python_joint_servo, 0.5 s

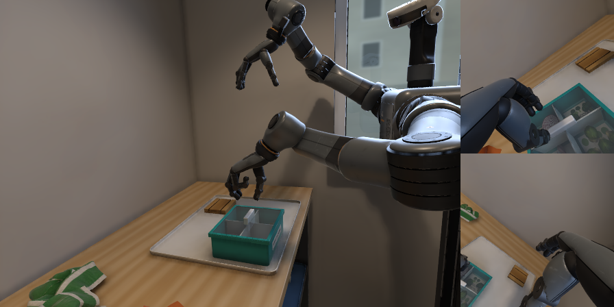R joints 115 42 -58 79 -99 102 -120, 504 51 477, 0 0 -100, 100 0 0, 96, tips 17 -13 122, 29 106 123, 6 107 125, -18 107 121. L joints 22 82 -29 142 45 -70 69, 503 216 166, 5 -5 -100, -100 -2 -5, 35, tips 17 -20 123, 26 -72 125, 6 -72 124, -13 -41 61. Torso joints 671. Base. Camera 271 928 427, 35 -92 -19, -94 -35 -6
right.servo_j([2.004, 0.739, -1.017, 1.381, -1.721, 1.782, -2.090])
right.gripper.move(0.096)
right.move_thumb(0.017, -0.013, 0.122)
right.move_index(0.029, 0.106, 0.123)
right.move_middle(0.006, 0.107, 0.125)
right.move_ring(-0.018, 0.107, 0.121)
left.servo_j([0.389, 1.437, -0.500, 2.470, 0.785, -1.229, 1.209])
left.gripper.move(0.035)
left.move_thumb(0.017, -0.020, 0.123)
left.move_index(0.026, -0.072, 0.125)
left.move_middle(0.006, -0.072, 0.124)
left.move_ring(-0.013, -0.041, 0.061)
torso.move(0.671)
base.move(0.000, 0.000, 0.000)

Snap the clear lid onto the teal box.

right.servo_j([2.004, 0.738, -1.017, 1.379, -1.721, 1.783, -2.090])
left.servo_j([0.272, 1.599, -0.294, 2.479, 0.967, -1.143, 1.158])
left.gripper.move(0.051)
left.move_thumb(0.016, -0.013, 0.123)
left.move_index(0.027, -0.080, 0.125)
left.move_middle(0.006, -0.080, 0.124)
left.move_ring(-0.013, -0.040, 0.066)
